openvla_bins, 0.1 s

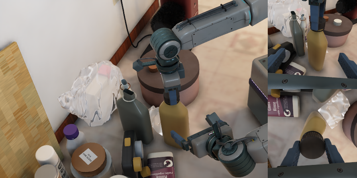R 118 18 1144, 15 68 72, -13 -70 70, 48. L 169 109 1046, -36 -26 90, 90 -36 26, 110. Camera 1110, -15 -68 -72

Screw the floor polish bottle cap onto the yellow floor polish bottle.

128 129 129 128 128 128 89 128 128 128 128 128 128 255
